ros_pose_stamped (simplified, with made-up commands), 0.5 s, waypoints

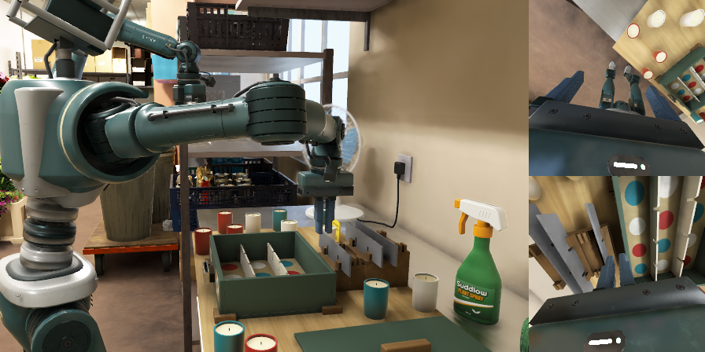R 444 -357 140, 0 0 -100, -90 44 0, 10. L 395 138 332, 0 0 -100, 0 -100 0, 110. Base. Camera -236 -1016 407, 61 78 -16, 79 -62 1
right_pose: {position: {x: 0.4443, y: -0.3574, z: 0.1398}, orientation: {x: -0.528, y: 0.850, z: 0.002, w: 0.001}}
right_gripper: {position: 0.0101}
left_pose: {position: {x: 0.3950, y: 0.1376, z: 0.3322}, orientation: {x: -1.000, y: 0.000, z: -0.001, w: 0.000}}
left_gripper: {position: 0.1100}
base: {forward: 0.0000, left: 0.0000, turn_left: 0.000}

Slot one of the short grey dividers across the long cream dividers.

right_pose: {position: {x: 0.5415, y: -0.4156, z: 0.1584}, orientation: {x: -0.530, y: 0.848, z: -0.001, w: 0.000}}
